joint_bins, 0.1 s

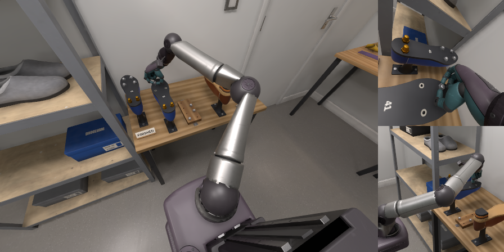R joints 43 65 91 66 -50 68 -29, 661 30 169, 0 0 -100, 61 79 0, 7, tips 18 31 107, 18 62 108, 6 44 74, -10 41 66, -22 39 59. Torso joints 509. Base. Camera 12 122 627, 56 -25 -79, -40 -91 0

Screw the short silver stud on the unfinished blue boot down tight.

128 128 128 128 128 128 128 9 128 128 128 128 127 128 128 128 128 128 128 128 128 128 128 128 128 128 128
